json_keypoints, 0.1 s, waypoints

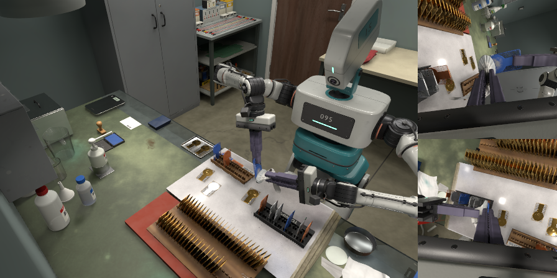R 473 -96 267, 18 25 -95, 12 -96 -23, 1. L 455 -47 198, 12 -96 -26, -5 -26 96, 10. Base. Camera 1140 313 942, -57 -55 -60, -68 73 -3
{"right": {"points": [451.0, -126.3, 380.9, 471.8, -85.8, 269.4, 474.3, -105.9, 264.5]}, "left": {"points": [440.7, 68.4, 228.9, 454.2, -50.6, 212.5, 455.8, -42.8, 184.1]}, "base": [0.0, 0.0, 0.000]}

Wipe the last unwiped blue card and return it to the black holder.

{"right": {"points": [450.0, -125.1, 382.5, 470.3, -82.9, 271.6, 472.8, -102.1, 266.6]}, "left": {"points": [447.5, 67.8, 230.1, 461.6, -49.7, 207.9, 462.6, -44.3, 188.6]}, "base": [0.1, 0.0, 0.001]}
